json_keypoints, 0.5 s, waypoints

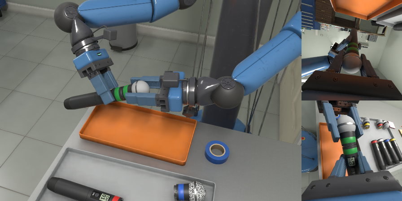R 369 -350 128, 48 56 -68, 87 -19 46, 35. L 368 -293 158, 0 -99 -12, 100 0 0, 47. Camera 882 -159 645, -70 -12 -70, -17 98 0
{"right": {"points": [311.3, -416.6, 209.6, 344.9, -344.7, 115.5, 392.8, -355.1, 140.8]}, "left": {"points": [368.0, -173.6, 173.1, 401.5, -292.7, 158.1, 334.3, -292.7, 158.3]}}

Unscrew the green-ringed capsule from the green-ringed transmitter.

{"right": {"points": [310.4, -415.8, 209.9, 348.7, -345.1, 117.9, 388.0, -353.5, 139.1]}, "left": {"points": [348.0, -177.0, 181.2, 390.0, -284.1, 136.5, 352.8, -300.3, 177.3]}}
